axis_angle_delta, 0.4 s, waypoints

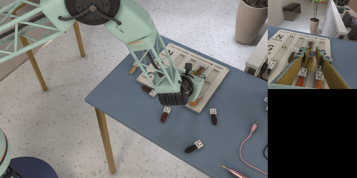R 610 802 74, -9 82 -56, 100 10 -2, 24. Camera 914 -45 1082, -38 49 -78, 81 58 -3

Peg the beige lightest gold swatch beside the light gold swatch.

position: 3.9 2.4 -0.7; rotation: 0.09 -0.16 -0.98 5.3; gripper: 0.0
